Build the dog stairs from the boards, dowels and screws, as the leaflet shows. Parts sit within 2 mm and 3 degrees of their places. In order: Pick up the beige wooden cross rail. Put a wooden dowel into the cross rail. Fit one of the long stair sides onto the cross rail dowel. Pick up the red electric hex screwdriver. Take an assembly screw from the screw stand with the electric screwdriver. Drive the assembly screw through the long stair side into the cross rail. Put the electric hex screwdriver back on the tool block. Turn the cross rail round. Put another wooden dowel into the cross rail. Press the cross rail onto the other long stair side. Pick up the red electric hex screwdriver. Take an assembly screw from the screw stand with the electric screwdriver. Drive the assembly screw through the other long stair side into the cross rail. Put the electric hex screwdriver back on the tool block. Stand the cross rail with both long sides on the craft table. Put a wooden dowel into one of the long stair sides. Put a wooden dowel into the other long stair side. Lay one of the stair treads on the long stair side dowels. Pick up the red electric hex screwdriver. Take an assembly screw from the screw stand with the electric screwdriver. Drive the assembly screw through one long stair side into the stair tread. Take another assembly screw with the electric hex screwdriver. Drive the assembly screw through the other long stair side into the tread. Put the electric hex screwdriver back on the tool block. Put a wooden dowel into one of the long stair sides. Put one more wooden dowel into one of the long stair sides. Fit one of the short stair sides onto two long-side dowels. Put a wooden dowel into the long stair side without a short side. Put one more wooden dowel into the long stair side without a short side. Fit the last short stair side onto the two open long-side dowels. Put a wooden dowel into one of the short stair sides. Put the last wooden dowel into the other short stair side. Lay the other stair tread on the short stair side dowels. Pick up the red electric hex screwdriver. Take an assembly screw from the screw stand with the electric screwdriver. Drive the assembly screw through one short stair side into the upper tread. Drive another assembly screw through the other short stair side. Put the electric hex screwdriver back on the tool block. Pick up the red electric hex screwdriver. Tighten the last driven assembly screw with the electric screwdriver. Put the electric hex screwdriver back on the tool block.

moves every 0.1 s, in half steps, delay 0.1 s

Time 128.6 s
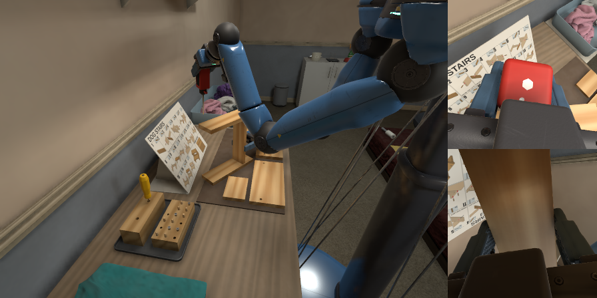C531 R519641490427501431569500427072e606608471 L473550470454557568583500556046e533581397

L412496438507474505500
L413498435505476506500
L416502432503476507500
L419508428503476507500
L422512426505476506500
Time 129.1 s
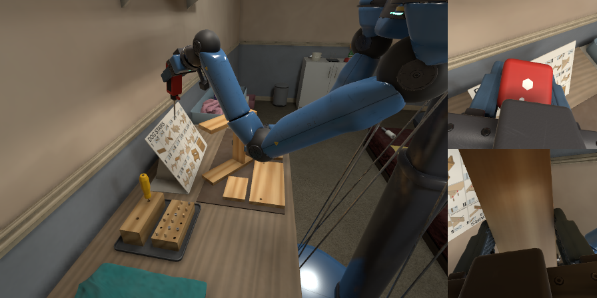C531 R519641490427501431569500427072e606608471 L451550454438551559569501572046e529582390

L426518425503476505500
L432524422502476504500
L438534421501478502500
L442540421498480501500
L450548420497480499500
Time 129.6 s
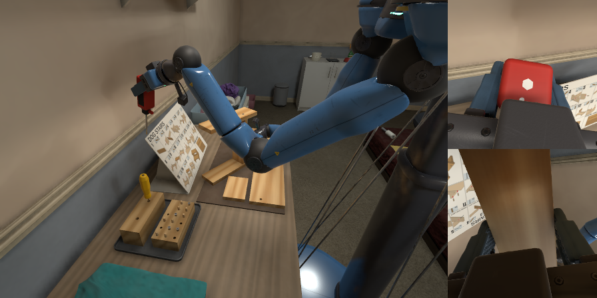C531 R519641490427501431569500427072e606608471 L430558431423547544550502587046e526586379

L457554421499482498500
L466562421498482496500
L474566422497482493500
L482572426497484490500
L488574428497486490500
